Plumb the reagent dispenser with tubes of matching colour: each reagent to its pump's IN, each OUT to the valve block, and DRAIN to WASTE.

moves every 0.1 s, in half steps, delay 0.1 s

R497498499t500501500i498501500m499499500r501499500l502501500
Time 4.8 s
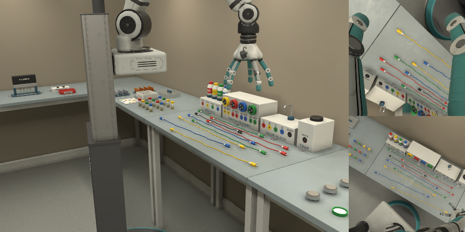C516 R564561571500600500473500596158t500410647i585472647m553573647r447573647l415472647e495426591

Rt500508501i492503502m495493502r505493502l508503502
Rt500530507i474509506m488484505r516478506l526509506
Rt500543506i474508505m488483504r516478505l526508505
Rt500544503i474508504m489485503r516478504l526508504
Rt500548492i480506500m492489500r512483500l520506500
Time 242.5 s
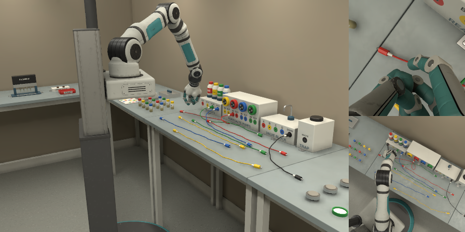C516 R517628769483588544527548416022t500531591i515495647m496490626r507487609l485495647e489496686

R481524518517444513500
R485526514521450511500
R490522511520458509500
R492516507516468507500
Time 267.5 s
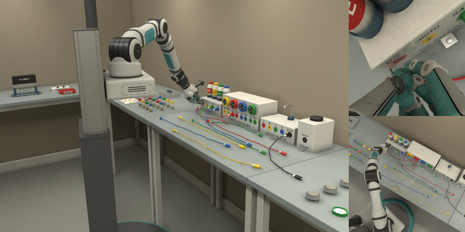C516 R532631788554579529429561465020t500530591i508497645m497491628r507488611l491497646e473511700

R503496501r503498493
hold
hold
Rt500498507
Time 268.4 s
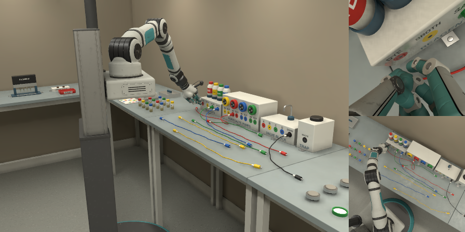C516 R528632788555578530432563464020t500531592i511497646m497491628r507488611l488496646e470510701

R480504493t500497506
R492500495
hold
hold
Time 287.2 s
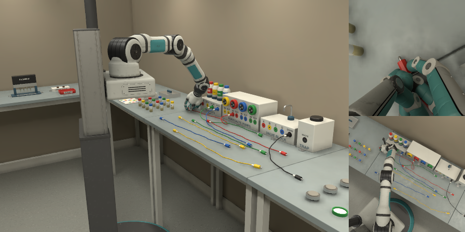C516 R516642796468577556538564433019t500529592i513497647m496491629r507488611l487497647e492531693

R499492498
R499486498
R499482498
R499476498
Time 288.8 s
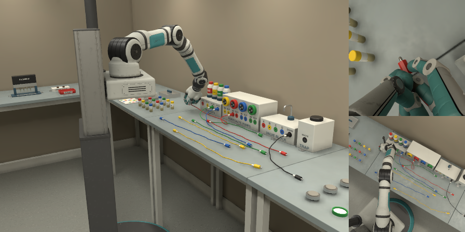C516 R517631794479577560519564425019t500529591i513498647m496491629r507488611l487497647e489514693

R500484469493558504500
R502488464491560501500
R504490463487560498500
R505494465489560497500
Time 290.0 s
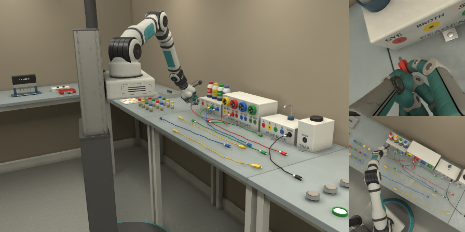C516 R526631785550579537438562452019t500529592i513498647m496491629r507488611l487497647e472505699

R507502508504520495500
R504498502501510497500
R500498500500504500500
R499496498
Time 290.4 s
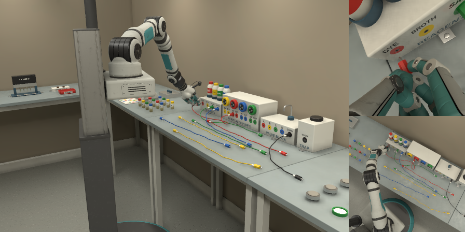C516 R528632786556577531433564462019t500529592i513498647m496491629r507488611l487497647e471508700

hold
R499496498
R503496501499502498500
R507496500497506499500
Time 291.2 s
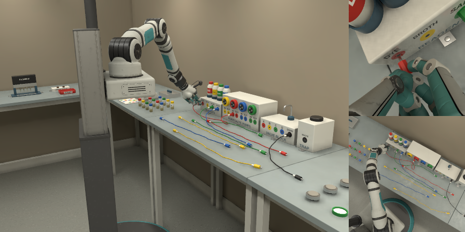C516 R531632787557577529432563463019t500529592i513498647m496491629r507488611l487497647e471511701

R505496501
R503496501
R502496499
hold
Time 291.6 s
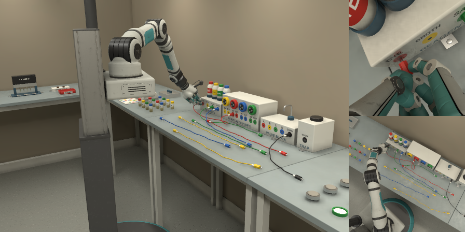C516 R531631788557577529432563463019t500529591i513499647m496492629r507488611l488498647e471511701

hold
Ri498497499l501497500
Rt500498507i496495499l502495500
Ri496495498l503495500
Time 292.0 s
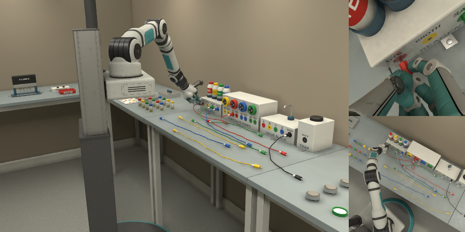C516 R531631788557577529432563463019t500529592i512496647m496491629r507488611l488496647e472511701

Rt500498508l502497500
Ri500501500l500501500
Rt500498507i502502501l499502500
hold
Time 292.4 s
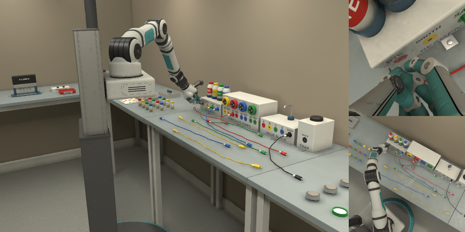C516 R531631788557577529432563463019t500530592i511495646m496492629r507488611l489495647e472511701

Rt500498506l499502500
Rt500497505m495496494
hold
Rt500498506
hold
Rt500498507
R491500496502494499500t500498507
R482504492502488499500t500498507
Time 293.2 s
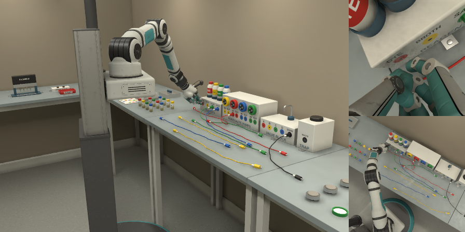C516 R531631788557577529432564463019t500530593i511496646m496492629r507488611l488497647e472511701

R472506489502482499500
R467508487503478501500
R470508488503480501500t500498506
R479504492502486499500t500497505r504498493
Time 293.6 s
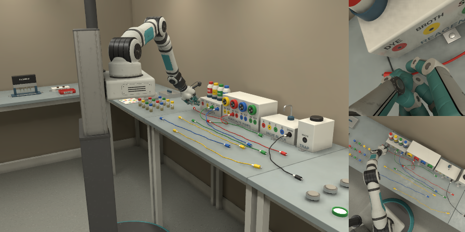C516 R525633786552577538438564455019t500530593i511496646m496492630r507488612l488497647e471507700

R488500495500492500500
R495498496t500497506
Rt500498507
hold
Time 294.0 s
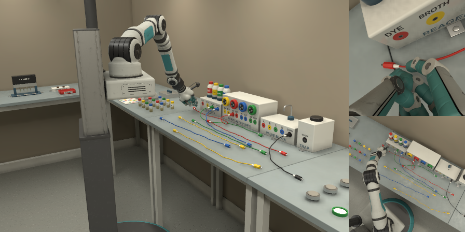C516 R523634786550577540441564452019t500529592i511496646m496492629r507488611l488497647e471506700

Rt500498507i504499500l497499500
Rt500498507
R499498498l497499500
Rl498499500
Rt500498506
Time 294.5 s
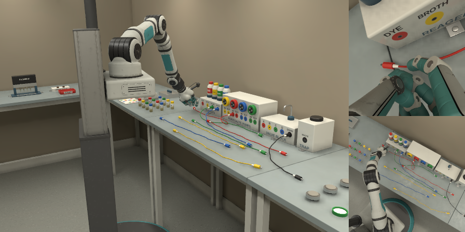C516 R523634786550577540441564452019t500530593i514495646m496492630r507488612l486496647e471507700

Rt500497505
hold
Rt500498506
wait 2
R499498498498496501500t500498507
R500498500495488503500t500498507
R502500503494480506500
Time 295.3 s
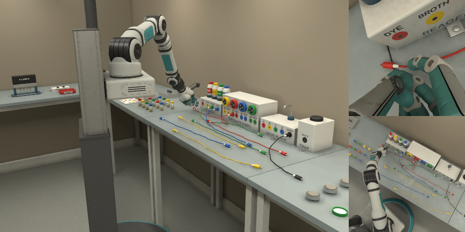C516 R523634786549577540441563450019t500530594i515495646m496492629r507488611l485495647e472507699

R503500505493472509500
R501502506495468508500t500498505
R501502506497468507500t500497505
R501504506500466504500
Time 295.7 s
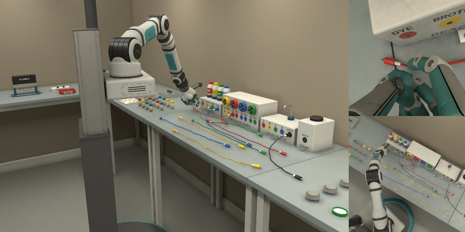C516 R524635788536581546450558436019t500530593i515495646m496492630r507488612l485495647e476507698

R504504507504464502500
R501506502503468501500
R500502500504478500500t500498507
R501500502508484498500
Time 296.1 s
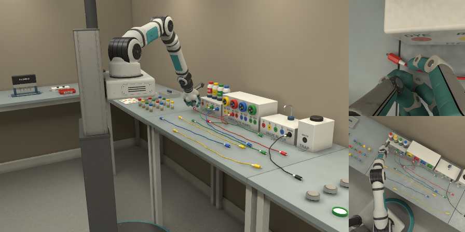C516 R524637790523582553465558426019t500529592i515495646m496492630r507488611l485495647e481508696

R500500500509486495500t500499508
R500504500509486495500
R498508501509484495500
R499514503507484496500t500497505
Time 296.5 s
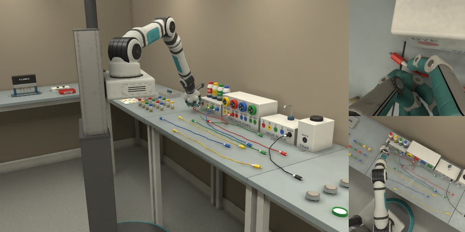C516 R525637791519578559474562426019t500530593i515495646m496492630r507488612l485495647e483510696

R499518503
R498520501501494497500
R493514500501492497500
R489506497503484498500
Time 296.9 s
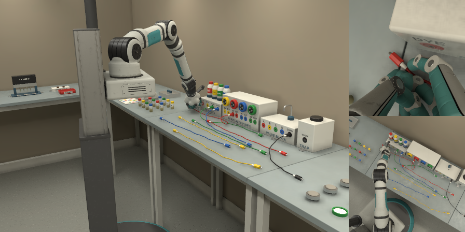C516 R524642792516577562481564426019t500530592i515495646m496492630r507488612l485495647e484515696

R483500494503476498500t500498507
R476500491502468499500
R473498493501464502500t500498507
R474498492499466503500
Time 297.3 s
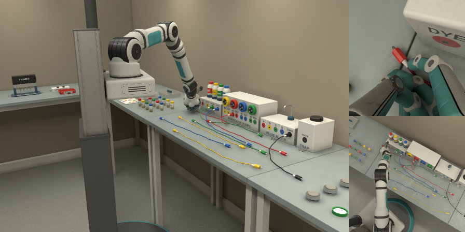C516 R519642792502575566499566425019t500530594i515495646m496492630r507488611l485495647e486515695

R479498492498470501500
R483496494500474500500t500498506
R488498495500482500500t500498505
R491498496498488501500
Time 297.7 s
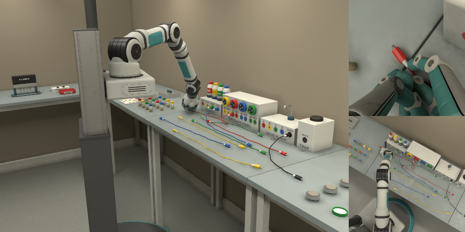C516 R516643791490576564512565425019t500530593i515495646m496492630r507488612l485495647e488517694

Rt500498506l499500500
Ri501500500
Rt500498507
Rt500498507
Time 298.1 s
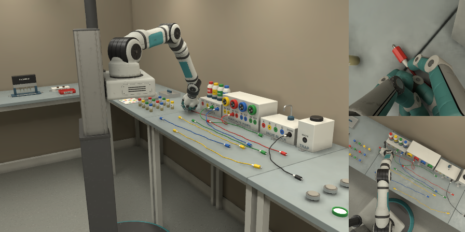C516 R515643791488576563514564425019t500530593i515495646m496492630r507488611l485495646e488517694

hold
hold
R501496502502496499500
R503496505502490499500t500497505
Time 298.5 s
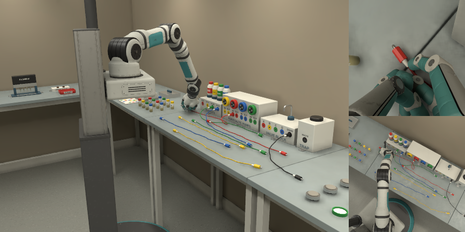C516 R515642791487576563515565425019t500530593i516495646m496492630r507488612l484495646e488517694

R505496509500486500500
R505496509500486500500
R504494507500488500500
R502496503500490500500
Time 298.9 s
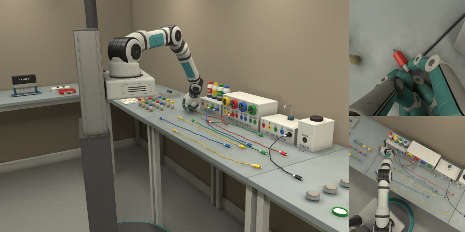C516 R516642794481576562522565427019t500529592i516495646m496492630r507488612l484495646e490521694

Rt500498507
hold
Rt500499507
hold
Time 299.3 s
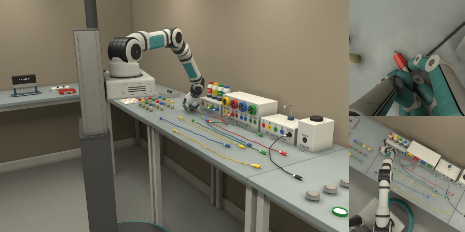C516 R516642794479576561524565427019t500530594i516495646m496492630r507488611l484495646e490522694

Ri496501500l504501500
Rt500497506
Rt500497505
Ri497501500l503501500
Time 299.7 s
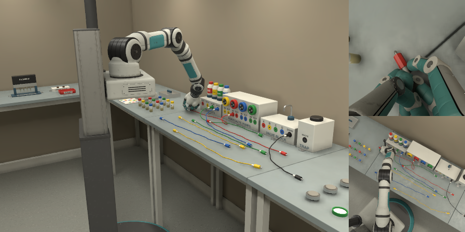C516 R516642794480576561524565427019t500530592i512496647m496492630r507488612l488496647e490522694

Ri497501500l503501500
Ri497501500l503501500
Rt500498507i497501500l503501500
Ri497501499l504501499
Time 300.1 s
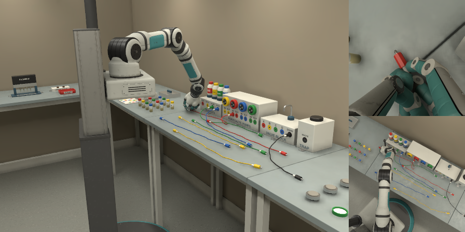C516 R516642794480576561524565427019t500530593i511496647m496492630r507488611l490497647e490522694

Rt500498507i497502499
hold
Ri497501499l504501499
Rt500498505
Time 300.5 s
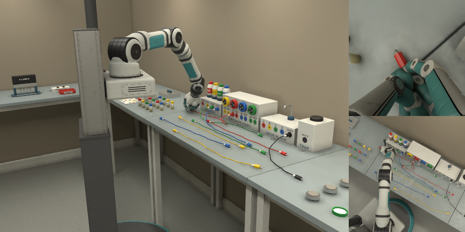C516 R516642794480576561524565427019t500530593i510497647m496492630r507488612l491497647e490522694

Ri496501499
R499498498l505501498
R499496498l506501497
R499496498
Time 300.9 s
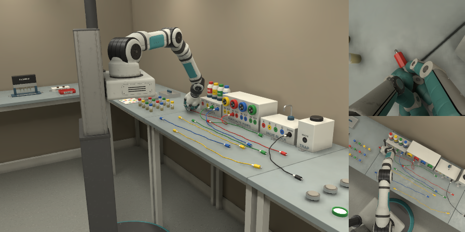C516 R516642794479576561524565427019t500530592i510497648m496492630r507488611l491497648e490522694

R499494498
R499492498
R499486498
R499482498
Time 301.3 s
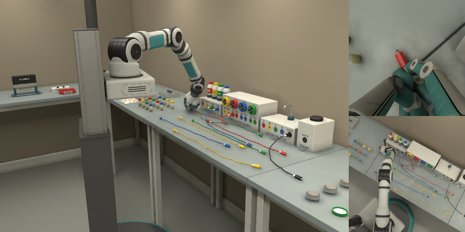C516 R516641794480576561524565427019t500530593i510498648m496491629r507488611l492498648e490521694

R498478497
R498476497
R499472498
R499474498
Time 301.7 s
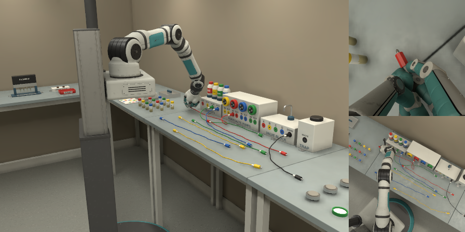C516 R516636794480576561524565427019t500530592i510498648m496492629r507488611l492498648e490517693

R498484497
hold
hold
hold
R498490497500510500500
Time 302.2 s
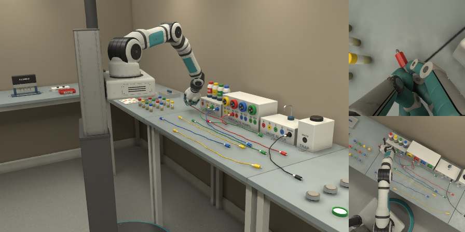C516 R516634794480576561524565427019t500530593i510498648m496491629r507488611l492498648e490516693

R497482495498520501500
R494476490495536503500
R493476481492548502500
R494480471489556502500
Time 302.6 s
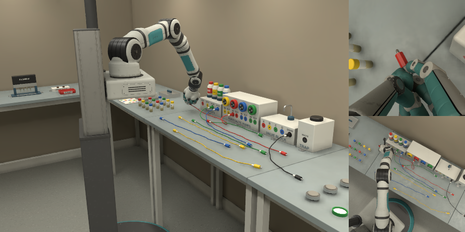C516 R516631792493578562504562422019t500530592i510498648m496492629r507488611l492498648e486507693

R496484463487558501500
R496488463488556500500
R496492463490554499500
R499498468492554498500
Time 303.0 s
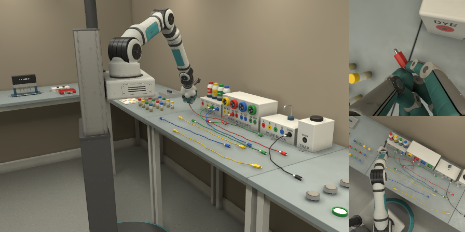C516 R517629785517583553471556422019t500530593i510498648m496491629r507488611l492498647e478497693

R505498476497552495500
R510502485502552492500
R516506495506554490500
R519510505508554490500
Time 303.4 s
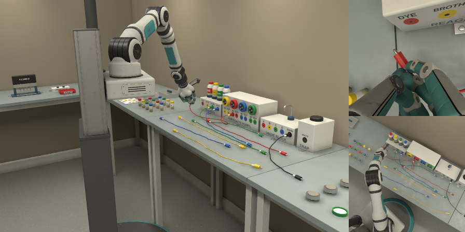C516 R520629782540582542446558439019t500530592i510498648m496491629r507488611l492498647e472498696

R521508511507550491500
R516506511508540493500
R512504509506528494500
R508500505505518497500
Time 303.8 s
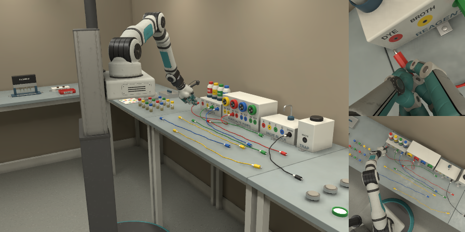C516 R524631784554578533434563459019t500530592i510498648m496491629r507488611l492498647e469505700

R503498501
hold
hold
R502496499497500502500
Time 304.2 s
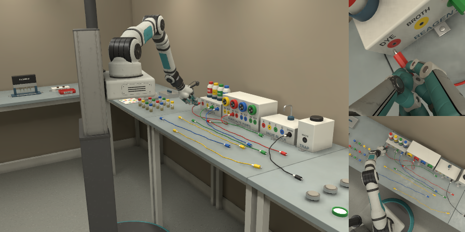C516 R525631785556577531432564463019t500530593i510498648m496491629r507488611l492498647e469506700

R504496500495502508500
R507496500494504513500
R507496500491504517500
R507496503490504518500
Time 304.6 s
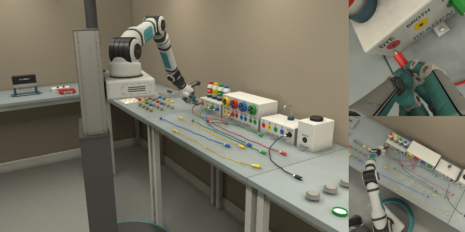C516 R526631785551582527428558462019t500530592i510498648m496491629r507488611l492498647e471507700

R507496503490502515500
R504496500493502511500
R502494499496502509500
hold
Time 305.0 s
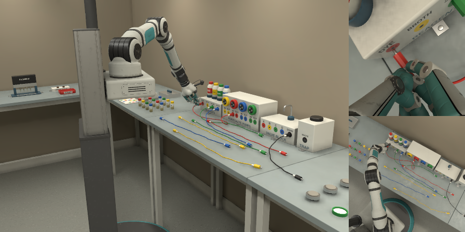C516 R527631786543588520421547460019t500530592i510497648m496491629r507488611l492498647e473509700

hold
hold
R502500499
R504500500
